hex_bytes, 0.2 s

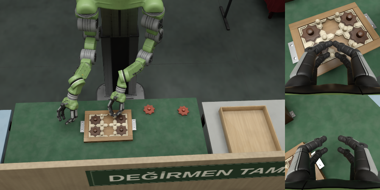R -376 1566 889, -30 79 -54, -87 0 49, 28, tips 18 -22 146, 18 22 146, -18 22 146, -18 -22 146. L -95 1620 973, -24 75 -61, -93 0 36, 0, tips 18 7 146, 18 -7 146, -18 -13 148, -18 14 147. Base. Camera 1674, 4 82 57, 100 -5 0

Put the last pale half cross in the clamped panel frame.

800800800800800800C6D8008008008008008008008008008008008007DB7FA830800800800FF5800800800800800800800800800800800800800800800
